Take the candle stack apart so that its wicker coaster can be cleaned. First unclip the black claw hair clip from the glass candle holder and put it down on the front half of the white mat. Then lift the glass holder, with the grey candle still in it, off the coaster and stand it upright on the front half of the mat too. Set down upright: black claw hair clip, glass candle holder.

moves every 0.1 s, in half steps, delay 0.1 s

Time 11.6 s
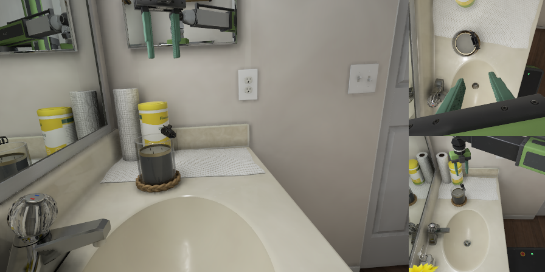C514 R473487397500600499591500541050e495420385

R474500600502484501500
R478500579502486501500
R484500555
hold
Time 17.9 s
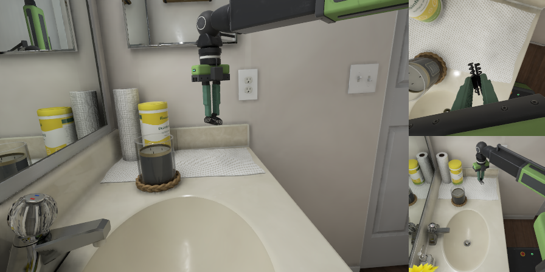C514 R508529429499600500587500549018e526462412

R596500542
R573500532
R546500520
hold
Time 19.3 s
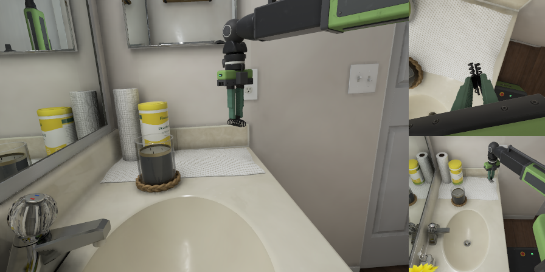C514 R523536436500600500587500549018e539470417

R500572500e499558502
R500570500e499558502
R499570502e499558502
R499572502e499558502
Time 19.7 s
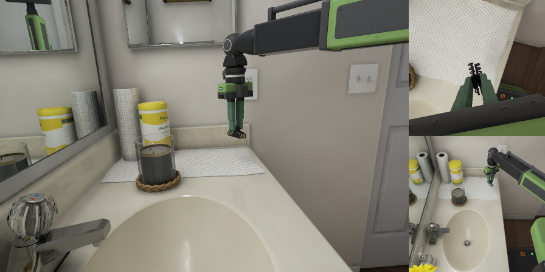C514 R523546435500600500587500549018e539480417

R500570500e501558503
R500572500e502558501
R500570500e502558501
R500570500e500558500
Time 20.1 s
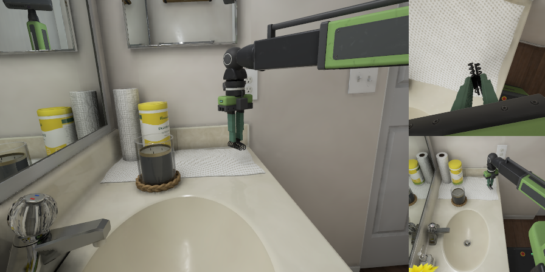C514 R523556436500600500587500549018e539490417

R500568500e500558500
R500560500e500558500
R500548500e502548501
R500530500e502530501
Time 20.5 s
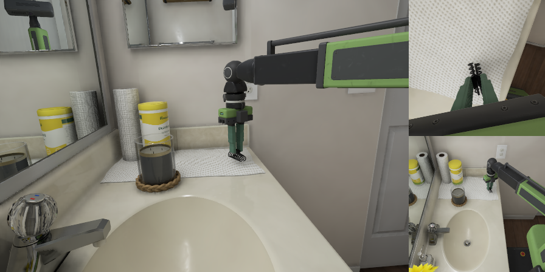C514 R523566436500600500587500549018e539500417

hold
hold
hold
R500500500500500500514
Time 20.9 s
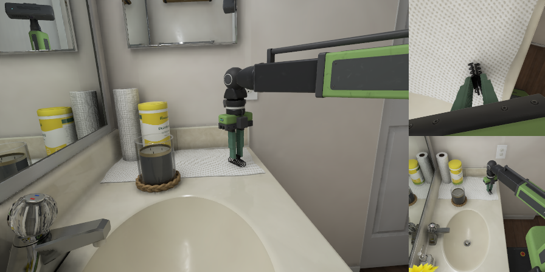C514 R523568436500600500587500549018e539501417

hold
hold
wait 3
R500498500
R500490500e501490503
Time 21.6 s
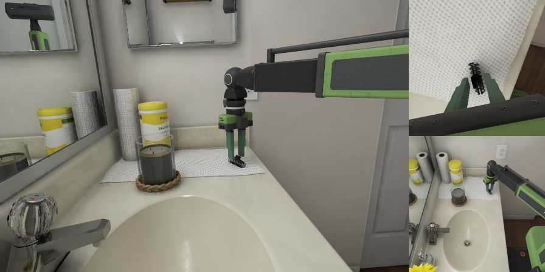C514 R523568436500600500587500549032e539501417

R500476500e501476503
R500460500e501460503
R500444500e501450503
R500430500e501444503
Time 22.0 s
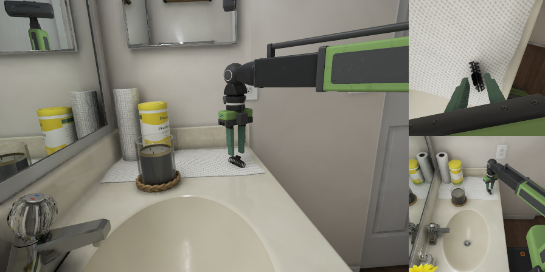C514 R523563435500600500587500549032e539496417

R500428500e501442503
R500430500e499442502
R500430500e499442502
R500428500e499442502
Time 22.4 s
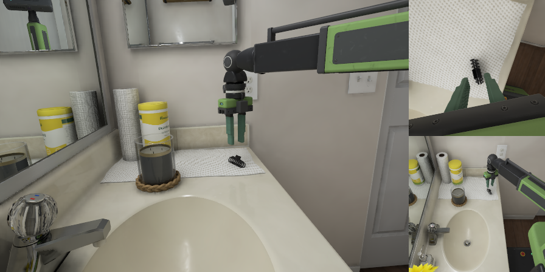C514 R523553435500600500587500549032e539486417

R500430500e501442503
R500430500e501442503
R500430500e501442503
R499438502e501442503
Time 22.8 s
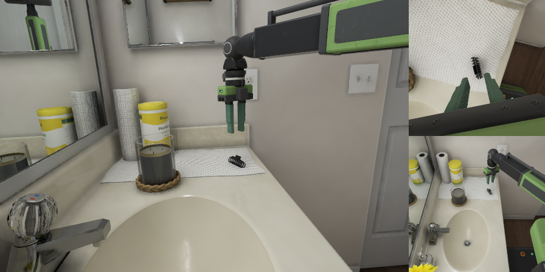C514 R523543435500600500587500549032e539476417

R499452502e501452503
hold
hold
hold
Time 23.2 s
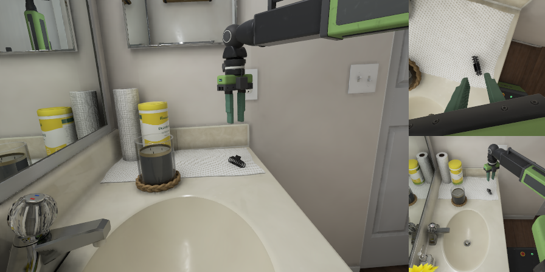C514 R522537436500600500587500549032e539470417

R496500498
R476500490
R450500478
R417500465
R393500455
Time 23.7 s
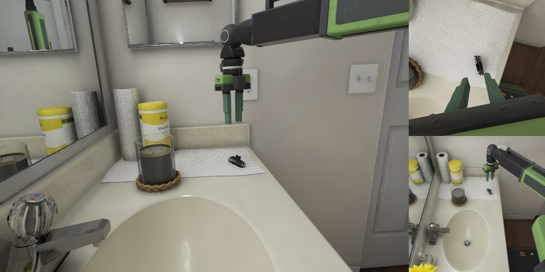C514 R518537434500600500587500549032e533470414

R380500450
R373500449
R373500449
R373500449
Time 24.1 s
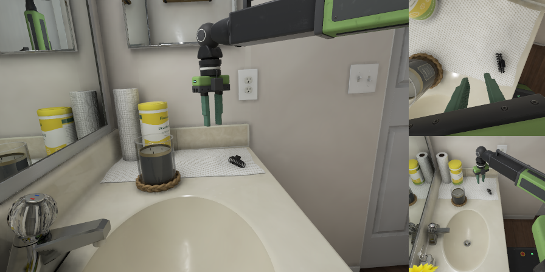C514 R498537425501600500587499549032e514470408

R380500450
R388500452
R406500459
R427500471
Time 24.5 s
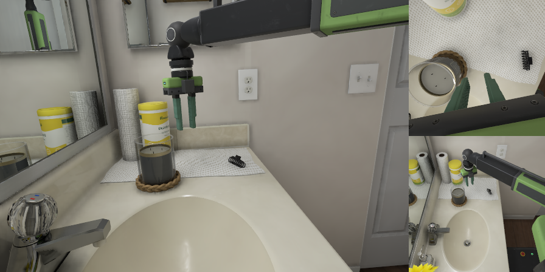C514 R478537417501600500587499549032e496470402

R457500482
R480500491
hold
hold
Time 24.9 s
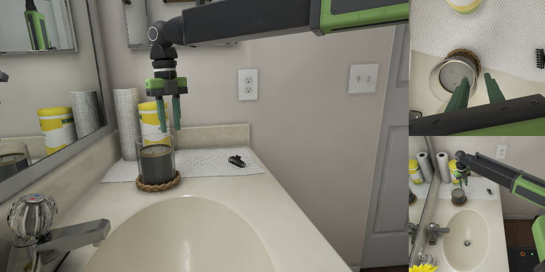C514 R470537414500600500587500549032e491470400

hold
R500504500
R500518500e501518503
R500534500e499536502
R500548500e499548502
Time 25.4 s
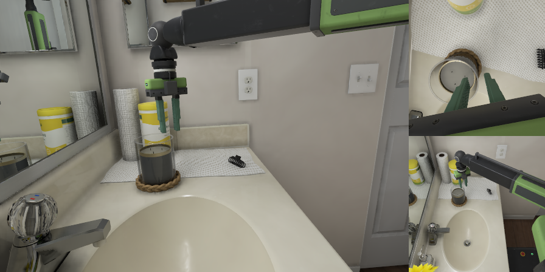C514 R470538414500600500587500549032e491472400

R500552500e499552502
R500542500e499542502
hold
hold
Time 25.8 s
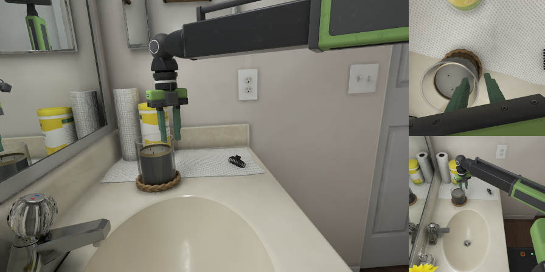C514 R470546414500600500587500549032e491479400

hold
hold
R499500502500500500468
hold
hold
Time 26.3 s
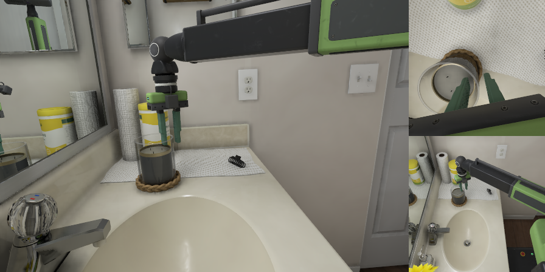C514 R470547414500600500587500549017e491480400

hold
R500500500
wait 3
R500498500
R500486500e502486501
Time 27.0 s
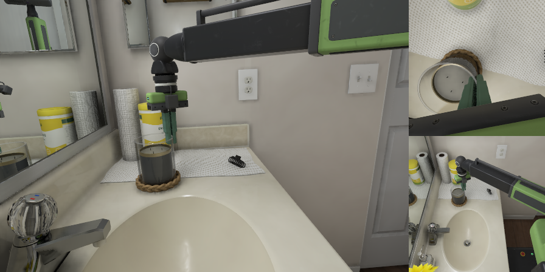C514 R470547414500600500587500549003e491480400

R500470500e502470501
R500454500e504456502
R501450498e507452504
R501454498e507462504
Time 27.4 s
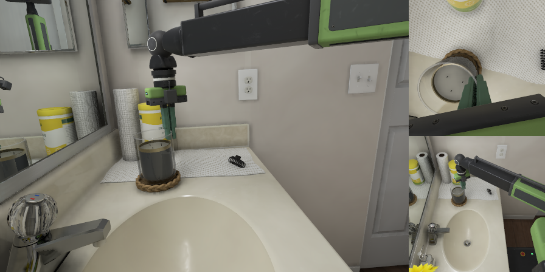C514 R470541414501600501587498549003e490474400

R500472500497500505500e507480504
Re505494503
hold
hold
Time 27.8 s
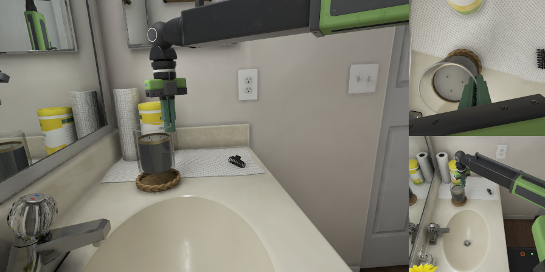C514 R470537414500600500587500549003e491470400

R511500508
R525498520
R546498538
R559498552
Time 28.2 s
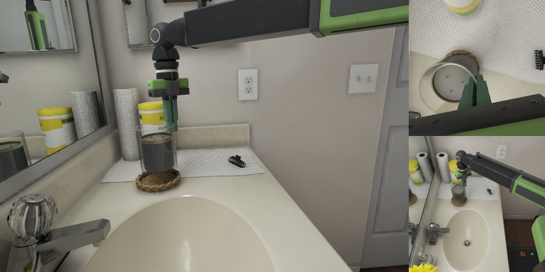C514 R473538417500600500587500549003e494470403

R578498566
R589500579
R597500586
R597498586
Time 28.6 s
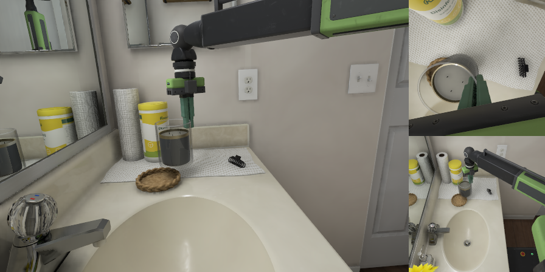C514 R487538429500600500587500549003e507470413

R589498576
R576498565
R558500549
R542500536
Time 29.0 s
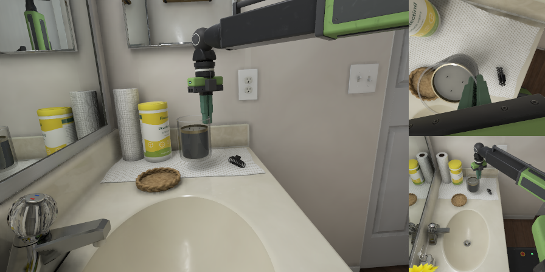C514 R501537441500600500587500549003e519470423

R525500520
hold
R504498502
hold
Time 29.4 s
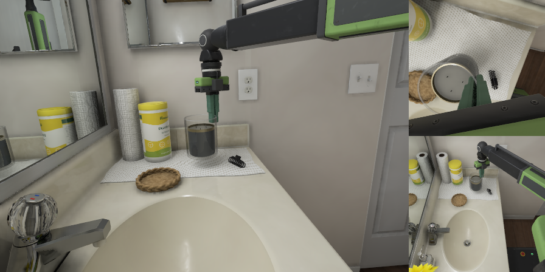C514 R504538444500600500587500549003e521471426

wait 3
R498508499e500516500
R498524499e500528500
R498542499e500542500
R501552498e502552501
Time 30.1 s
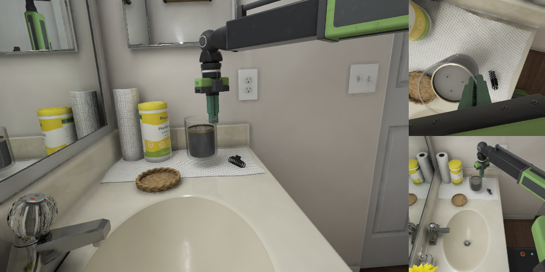C514 R504540444500600500587500549003e521474426

R501548498e502554501
R501532498e502540501
Re501522503
hold
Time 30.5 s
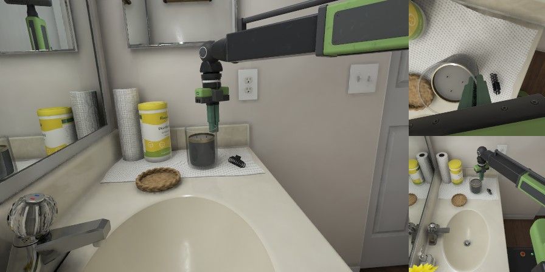C514 R504547444500600500587500549003e521480426

hold
R500504500500500500526
hold
hold
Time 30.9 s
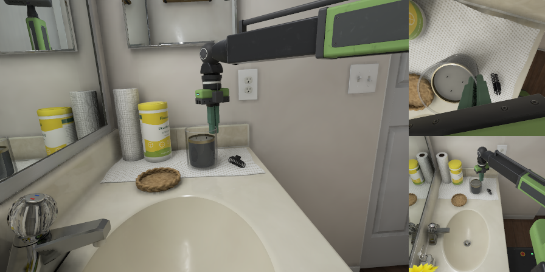C514 R504548444500600499587500549013e521481426

hold
hold
hold
R500498500
R501488503e500488500
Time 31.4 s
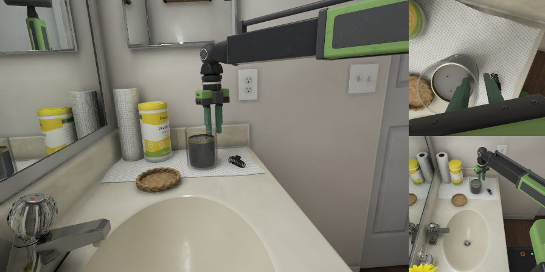C514 R504548444500600500587500549029e521481426

R502472501e498472499
R500452500e498458499
R500438500e499448497
R500430500e498442499
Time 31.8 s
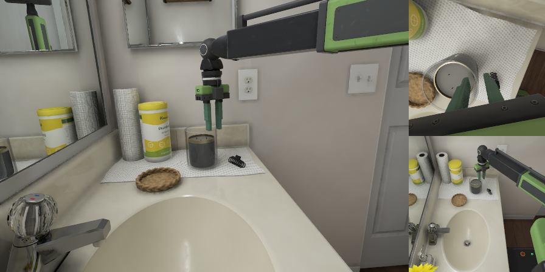C514 R504542444500600500587500549029e521475426

R500430500e498442499
R500428500e499442497
R500434500e499442497
R500446500e499446497
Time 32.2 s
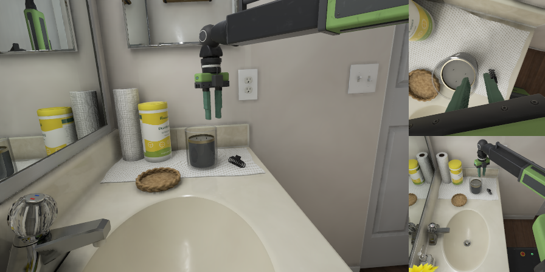C514 R504532444500600500587500549029e521465426

R500464500e498464499
hold
hold
hold
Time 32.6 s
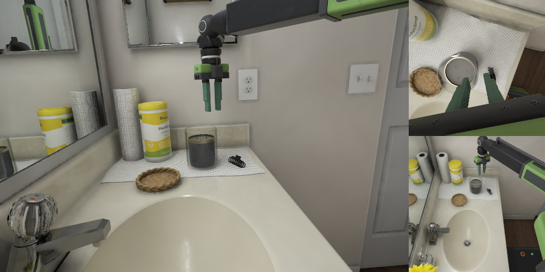C514 R504527444500600500587500549029e521460426

hold
hold
hold
hold
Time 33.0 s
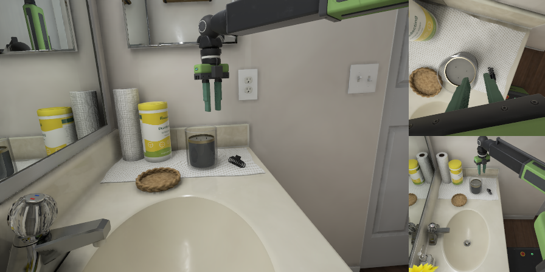C514 R504528444500600500587500549029e521460426

hold
hold
hold
hold
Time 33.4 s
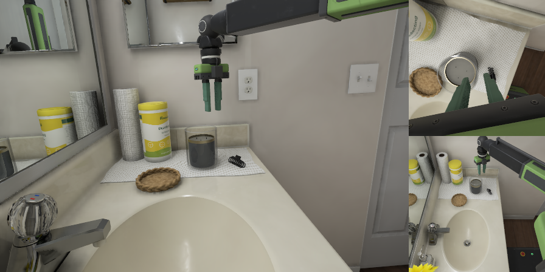C514 R504528444500600500587500549029e521460426

done
